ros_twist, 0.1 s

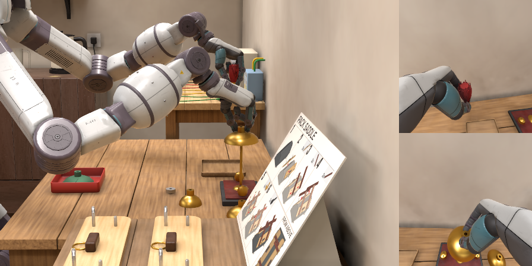R 828 -193 217, 17 37 -91, 91 -41 0, 6, tips 22 40 153, 24 76 155, 9 56 78. L 859 142 304, 4 -40 -91, -100 -9 -1, 0, tips 22 -45 152, 24 -74 154, 9 -56 78. Base. Camera 492 -1942 590, 12 97 -22, 99 -12 0

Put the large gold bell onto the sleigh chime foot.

right_twist: {linear: {x: -0.004, y: 0.001, z: -0.115}, angular: {x: 0.00, y: 0.00, z: 0.00}}
right_gripper: {position: 0.000}
right_thumb: {thumb_x: 0.000, thumb_y: 0.000, thumb_z: 0.000}
right_index: {index_x: 0.000, index_y: 0.000, index_z: 0.000}
right_middle: {middle_x: 0.000, middle_y: 0.000, middle_z: 0.000}
left_twist: {linear: {x: 0.000, y: 0.000, z: 0.000}, angular: {x: 0.00, y: 0.00, z: 0.00}}
left_gripper: {position: 0.000}
left_thumb: {thumb_x: 0.000, thumb_y: 0.000, thumb_z: 0.000}
left_index: {index_x: 0.000, index_y: 0.000, index_z: 0.000}
left_middle: {middle_x: 0.000, middle_y: 0.000, middle_z: 0.000}
cmd_vel: {linear: {x: 0.000, y: 0.000}, angular: {z: 0.00}}
